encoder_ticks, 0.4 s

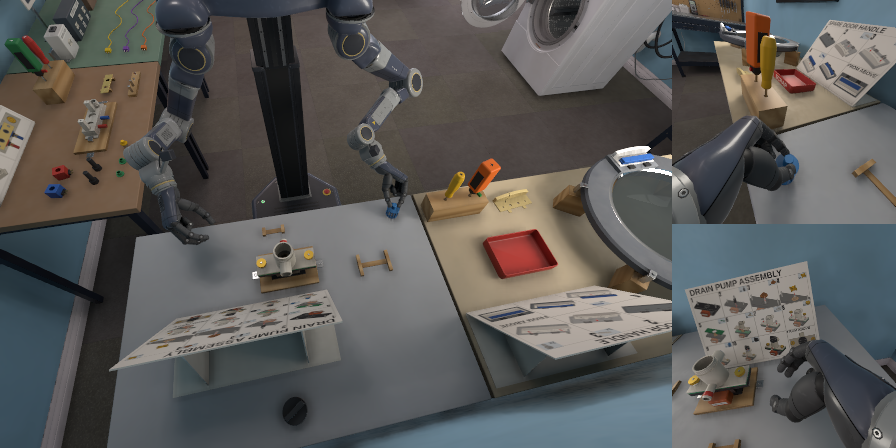R joints 92 31 -75 110 57 -63 35, 487 -257 151, 27 68 -68, 93 -38 -1, 35, tips 14 22 124, 24 71 125, 6 72 125, -10 40 66, -21 39 59. L joints 92 46 -128 117 -21 -79 148, 443 303 54, 70 -12 -71, -18 -98 0, 5, tips 15 -32 124, 15 -60 126, 6 -43 75, -10 -40 66, -21 -39 59. Torso joints 581. Base. Camera 939 -21 863, -49 13 -86, 21 98 3
3093,2401,1190,3305,2697,1330,2445,35,14,22,124,24,71,125,6,72,125,-10,40,66,-21,39,59,3091,2573,586,3374,1804,1148,3730,5,15,-32,124,15,-60,126,6,-43,75,-10,-40,66,-21,-39,59,581,0,0,2048

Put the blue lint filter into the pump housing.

3094,2401,1190,3305,2697,1330,2445,35,14,22,124,24,72,126,6,73,125,-10,41,66,-21,39,59,3091,2573,586,3374,1804,1148,3730,0,16,-44,121,18,-50,122,6,-44,71,-10,-40,62,-21,-39,56,581,0,0,2048
